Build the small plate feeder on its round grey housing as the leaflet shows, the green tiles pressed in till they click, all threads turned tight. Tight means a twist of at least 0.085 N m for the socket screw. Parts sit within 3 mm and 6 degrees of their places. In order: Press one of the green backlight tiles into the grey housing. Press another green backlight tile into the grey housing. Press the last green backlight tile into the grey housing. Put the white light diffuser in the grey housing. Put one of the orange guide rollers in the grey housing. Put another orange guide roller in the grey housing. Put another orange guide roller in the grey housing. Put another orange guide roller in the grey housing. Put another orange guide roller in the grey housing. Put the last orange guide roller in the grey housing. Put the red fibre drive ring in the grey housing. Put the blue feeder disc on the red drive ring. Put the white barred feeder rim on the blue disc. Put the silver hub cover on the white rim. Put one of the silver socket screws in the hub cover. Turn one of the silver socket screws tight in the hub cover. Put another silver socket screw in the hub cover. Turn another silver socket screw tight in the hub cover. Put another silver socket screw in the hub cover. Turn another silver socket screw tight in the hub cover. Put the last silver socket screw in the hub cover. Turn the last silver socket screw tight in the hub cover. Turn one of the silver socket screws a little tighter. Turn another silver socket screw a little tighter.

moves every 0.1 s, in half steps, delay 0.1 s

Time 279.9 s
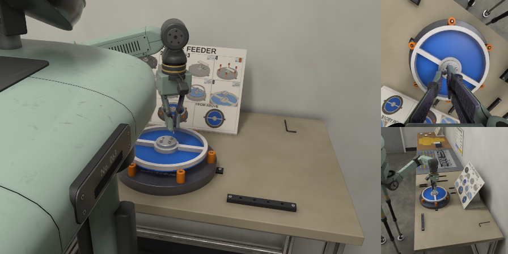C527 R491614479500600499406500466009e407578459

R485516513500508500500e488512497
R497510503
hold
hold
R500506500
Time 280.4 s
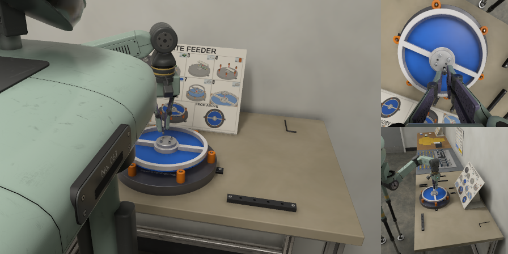C527 R485617483500600500403500475009e402581458

R500512500
R500514500e499496498
R500514500e497486493
R500514500e496488493
R500514500e497490493
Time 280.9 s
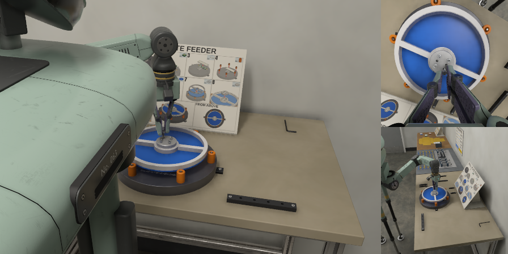C527 R485620483500600500403500475009e402580457

R500516500e499494496
R500512500e498500500
R500508500e500504502
hold
hold
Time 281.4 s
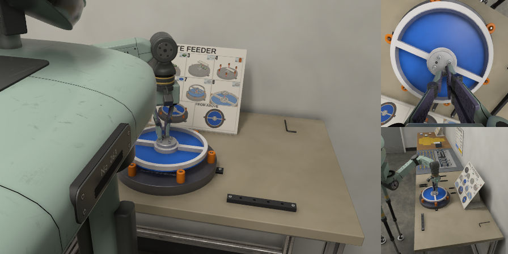C527 R485623483500600500403500475009e401580456

R502500500500542500500
R504500499502586500500e507520512
R504500499500604500500e505506505
R504500499500596500510
R502500499500560500505
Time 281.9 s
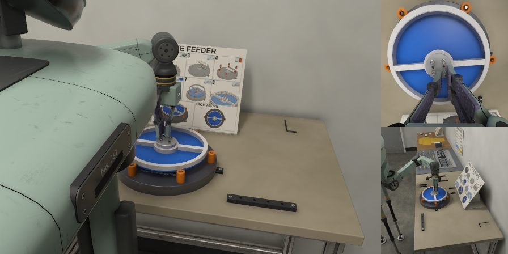C527 R487623483500600500409500541009e402583458

hold
hold
R500500500
R500492500
R500482498500492500500
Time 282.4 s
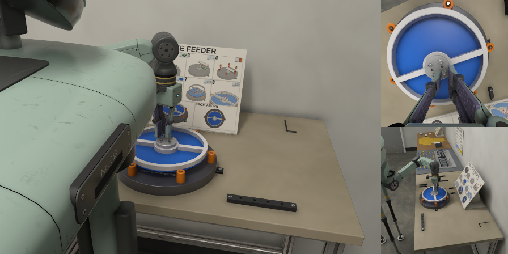C527 R486623483500600500413500549014e402584458

R497486495500452500500e497466485
R494494492500410500486
R496500493500390500500
R499500498500386500500
R500500500500386500500e500480490
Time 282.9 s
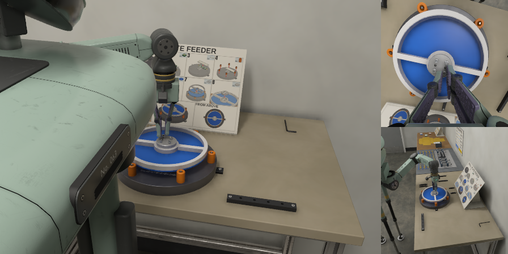C527 R486621482500600500401500484005e401575454

R500500500500388500500e500496498
R500500500500388500500e500500500
R500500500500386500500e500504502
R500500500500388500500e500498500
R502500500500384500500e500502502
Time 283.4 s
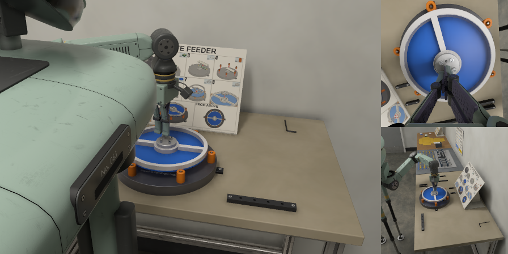C527 R486621482500600500476500403000e401572453

R500500500500384500500e500496498
R500500500500384500500e500502500
R500500500500386500500e500504502
R500500500500384500500e500500500
R500500500502386500500e500504502
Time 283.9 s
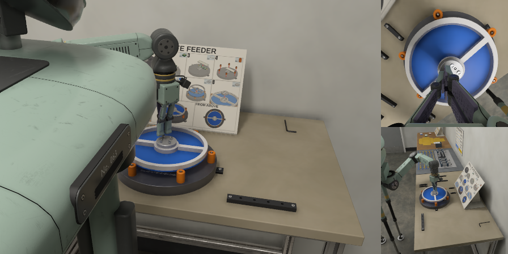C527 R486621482500600500567500426000e401573453

R500500500502384500500e500498498
R500500500500388500500e500500500
R500500500500386500500e500500500
R500500500500384500500e500500500
R500500500500386500500e500504502
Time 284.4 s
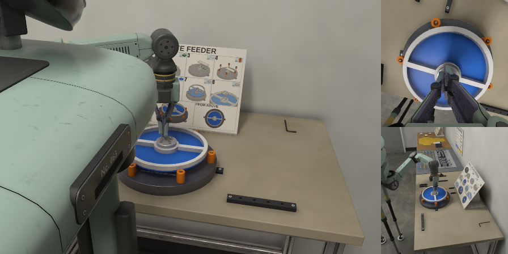C527 R486621482500600500594500534000e401572453

R500500500500384500500e500498500
R500500500500386500500e500502502
R500500500500386500500e499492496
R500500500500394500500
R500500500500432500500
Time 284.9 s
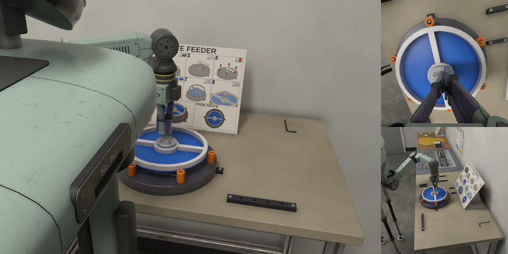C527 R486621482500600500525500597000e401572453

hold
R500500500
R500500500500500500500
hold
R500502500
R500510500
R500518500500508500500
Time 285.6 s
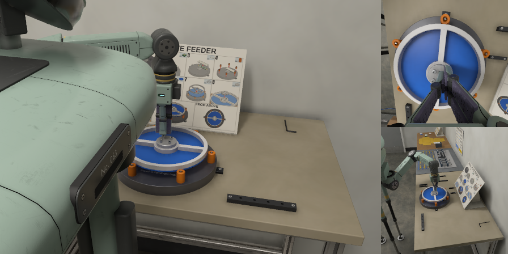C527 R486621482500600500506500600000e401568451

R500514500500548500500
R500512500500592500500e496550524
R500512500498614500500
R500512500498620500500
R500512500500620502500
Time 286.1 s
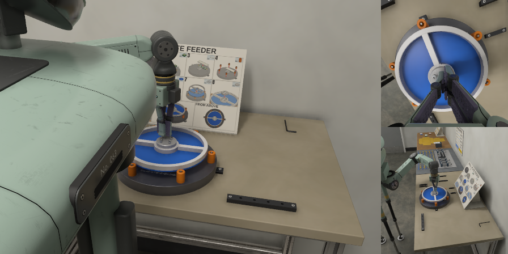C527 R486622482500600500567500574000e401579456

R500512500500616502500e504524511
R500512500500618500500e501518506
R500512500498618500500e496504499
R500512500498618501500e500506502
R500512500500618502500e498502500
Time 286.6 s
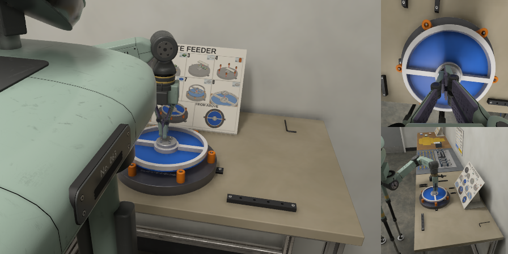C527 R486622482500600500599500485000e401581457

R500512500500620500500e498508501
R498512500500618500500e496504499
R498512500498618501500e499510504
R498512500498616501500e500502500
R500512500500618502500e500506502
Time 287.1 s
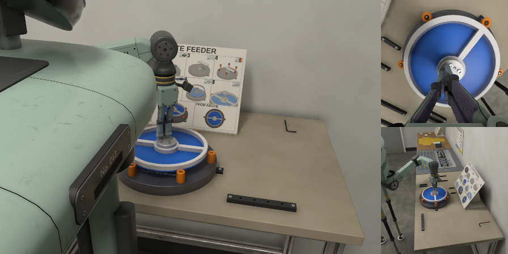C527 R486622482500600501532500405000e401582457

R500512500500618500500e499498498
R498512500500620502500e498506501
R498512500500616502500e498502500
R498512501500620502500e500506502
R500512502498618501500e498500500
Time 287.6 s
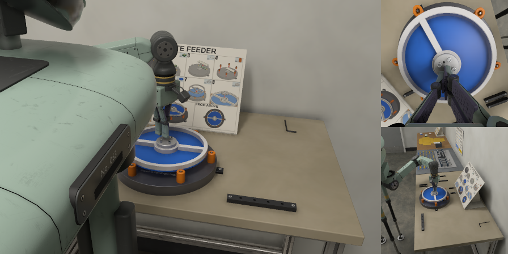C527 R486622481500600501430501428000e401581457

R500512502498618501500e501508504
R500512500500616502500e501504502
R500512500500618500500e500508502
R500512500500618500500e496504499
R500512502500616500500e499514504
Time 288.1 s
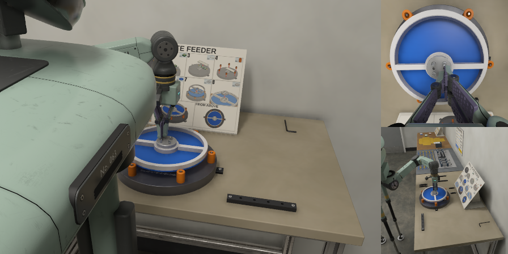C527 R486622481500600500408500539000e401582457

R500510502500610502500e504526511
R500502500500570502500
R500494500500526500500
R500492500
hold
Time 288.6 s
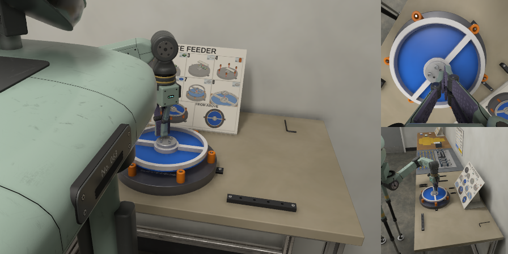C527 R486622482500600500449500586000e402585459

hold
hold
R500500500500452500500
R500500500500402500500
R500500500500384500500
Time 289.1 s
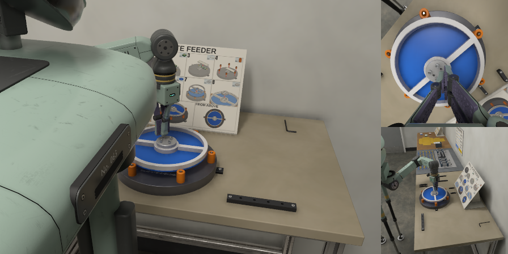C527 R486621482500600500422500563000e401581457

R500500500500386500500e495452476
R500500500500384500500
R500500500500382500500e500482492
R500500500500384498500
R500500500500386498500e499498498
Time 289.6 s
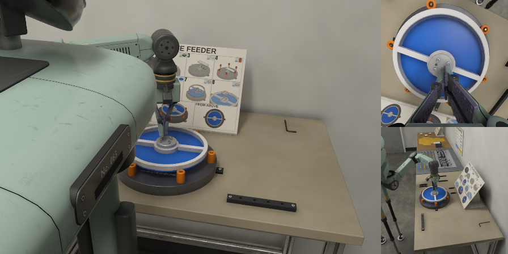C527 R486621481500600500404500471000e401573453

R500498500500382500500e499514506
R500500500500384500500e500504502
R500502500500384500500e500498500
R500500500500382500500e500500500
R500500500500384500500e500504502
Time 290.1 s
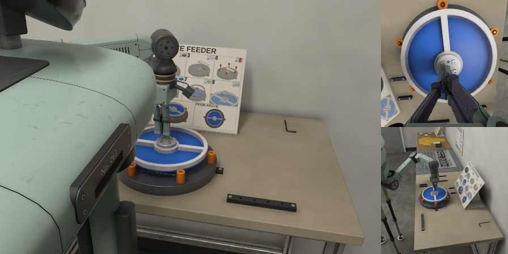C527 R486621482500600500494500400000e401573453

R500500500500386500500e499496498
R500500500500384500500e499496498
R500500500500384500500e499508504
R500500500500384500500e500498498
R500500500500384500500e500498498
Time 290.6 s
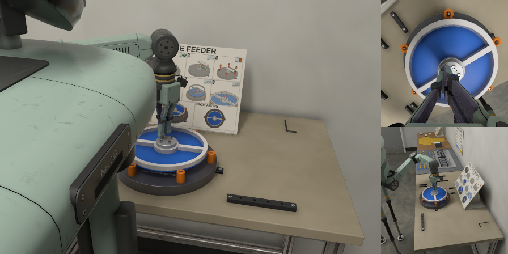C527 R486621482500600500579500439000e401573453

R500500500500384500500e500504502
R500500500500384500500e500502502
R500502500500386500500e500504502
R500500500500382500500e500496498
R500500500500382500500e500498498
